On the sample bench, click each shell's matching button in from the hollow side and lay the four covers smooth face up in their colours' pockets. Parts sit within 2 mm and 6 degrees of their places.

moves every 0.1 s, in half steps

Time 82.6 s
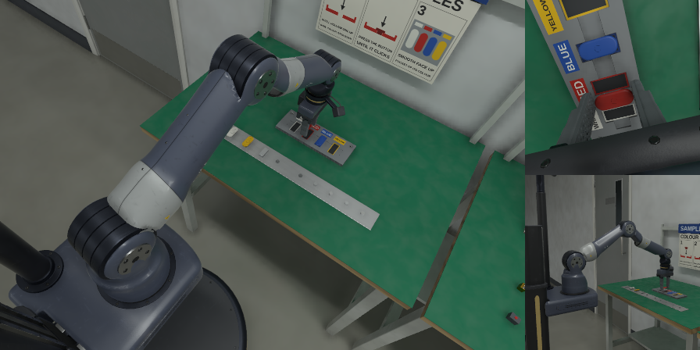C557 R548706426500600500443500418044e499605371

R506504496491502487500
R509510495485502480500
R511514494481502474500
R509514495484502477500
R504512497492502485500
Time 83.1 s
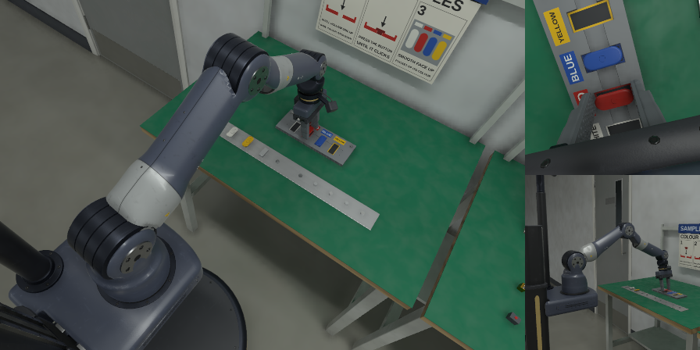C557 R550710425518597487441500419044e496608376

R502508496
R499504497
R498500499
R496500500
R496500500
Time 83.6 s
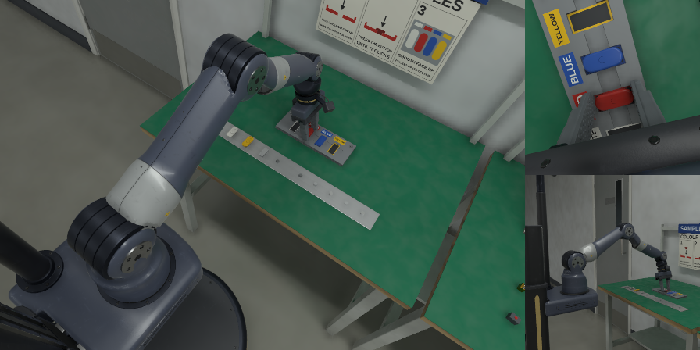C557 R550711425520597485441500419044e495608377

R497498501
R497498501
R497498501500500500507
hold
hold
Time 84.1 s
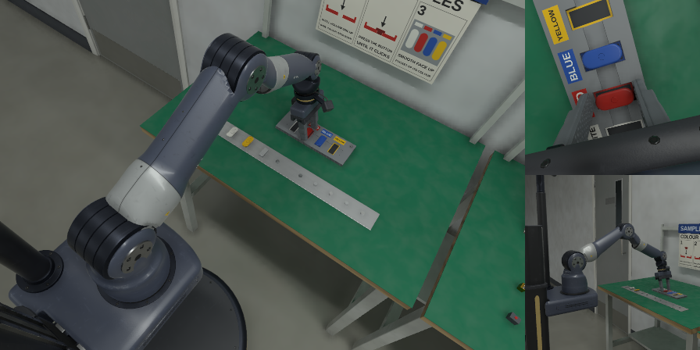C557 R549711426521597485441500419051e495609377

hold
hold
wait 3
R499500497503500504500
R498500499507500510500
R496500500513500519500
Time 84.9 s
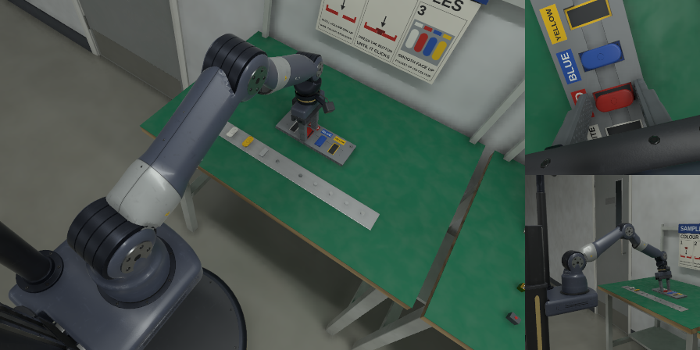C557 R549711426517598487441500419051e496608376

R495500502518500524500
R497500501517500521500
R497500501514498518500
R496502500508500511500
R498500499503500504500
